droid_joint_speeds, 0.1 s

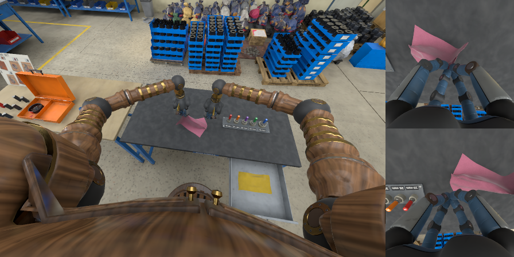R joints 28 71 -102 89 72 -76 20, 681 -36 961, 0 6 -100, 71 70 4, 0, tips 0 -10 180, 13 -1 178, 3 10 180, -11 2 181. L joints 44 64 -96 94 65 -84 8, 682 169 960, 0 -5 -100, -71 71 -4, 0, tips 0 12 177, 20 2 179, 2 -3 181, -10 2 181. Torso joints 515. Base. Camera 106 11 1743, 50 7 -86, 15 -99 0

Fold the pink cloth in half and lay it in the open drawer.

[0.00, 0.00, 0.00, 0.00, 0.00, 0.00, 0.00, 1.00, 0.000, 0.000, 0.000, 0.000, 0.000, 0.000, 0.000, 0.000, 0.000, -0.012, 0.011, 0.005, 0.00, 0.00, 0.00, 0.00, 0.00, 0.00, 0.00, 1.00, 0.000, 0.000, 0.000, 0.000, 0.000, 0.000, 0.000, 0.000, 0.000, 0.000, 0.000, 0.000, 0.000, 0.000, 0.000, 0.00]
